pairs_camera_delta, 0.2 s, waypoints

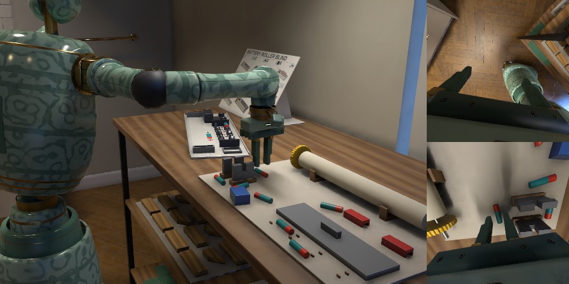R 129 51 1155, 1 96 30, -86 16 -48, 24. L -677 -231 1819, 1 95 30, 81 17 -56, 110. Base. Camera 442, -1 -95 -30

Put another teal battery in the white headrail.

R: position x=+1 y=+18 z=+6 | L: position x=+0 y=+0 z=+0 | base forward=+0 left=+0 turn_left=+0.0
